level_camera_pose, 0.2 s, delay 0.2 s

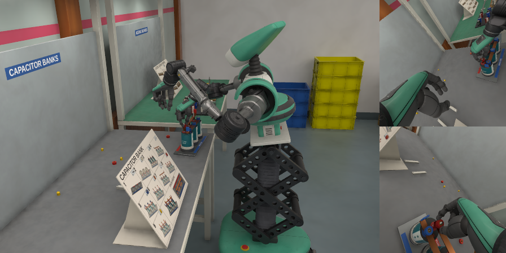R -46 626 1684, 0 100 -1, -97 -1 -26, 0, tips 4 35 125, 26 57 126, 7 44 70, -10 41 62, -21 40 56. L -116 450 1438, 0 100 1, 64 1 -77, 20, tips 15 -29 124, 24 -65 125, 6 -64 125, -10 -40 66, -21 -39 59. Base. Camera 784, -1 36 93, 100 3 0
R488656671500600499403499474000t500500500i500500500m500500500r500500500l500500500 L471613609500600501564501423020t500500500i500500500m500500500r500500500l500500500 B500500500

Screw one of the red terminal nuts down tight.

Rt513509497i493492496
